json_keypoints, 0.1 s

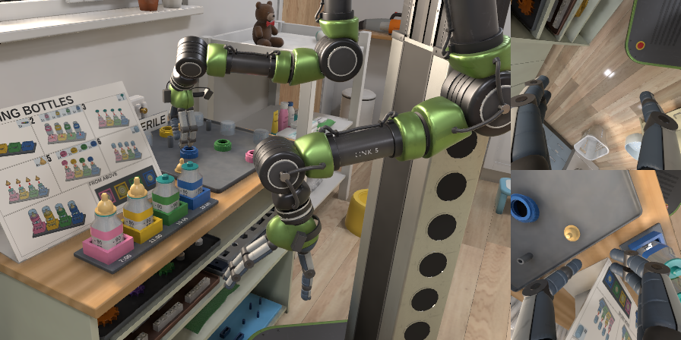R 392 -311 127, 0 1 -100, -36 93 1, 41, tips 0 -29 145, 12 29 147, -12 28 147. L 257 219 48, 30 0 -95, -95 0 -30, 126, tips 0 75 145, 12 -74 147, -12 -74 147. Base. Camera 429 911 592, -18 -89 -41, -98 17 5
{"right": {"points": [391.5, -312.1, 247.3, 402.5, -339.6, 127.2, 380.7, -283.0, 127.5], "thumb": [0.0, -29.3, 145.4], "index": [11.5, 28.5, 146.6], "middle": [-11.5, 28.3, 146.9]}, "left": {"points": [221.0, 219.6, 162.2, 187.8, 219.4, 25.7, 327.0, 219.0, 70.1], "thumb": [0.0, 75.2, 145.4], "index": [11.5, -74.1, 146.5], "middle": [-11.5, -74.1, 146.5]}, "base": [0.0, 0.0, 0.000]}

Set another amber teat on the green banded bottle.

{"right": {"points": [388.6, -363.2, 224.6, 400.1, -392.1, 104.7, 378.1, -335.4, 104.4], "thumb": [0.0, -29.4, 145.3], "index": [11.5, 28.8, 146.7], "middle": [-11.5, 28.4, 146.8]}, "left": {"points": [221.3, 219.5, 162.1, 188.0, 219.4, 25.6, 327.2, 219.0, 69.9]}, "base": [-0.1, 0.0, 0.000]}
